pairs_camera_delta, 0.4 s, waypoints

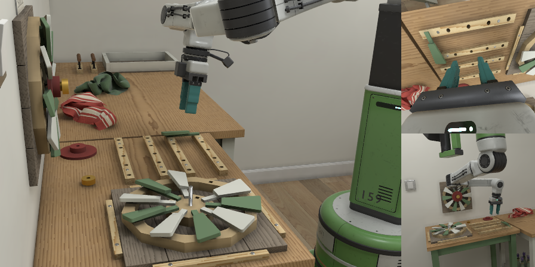R -33 -70 1248, -15 97 18, 31 22 -92, 44. Base. Camera 483, 2 -94 -33

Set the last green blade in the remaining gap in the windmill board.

position x=-25 y=+15 z=+96 rotation rx=-8.5 ry=+2.4 rz=+3.5 | base forward=+0 left=+0 turn_left=+0.0
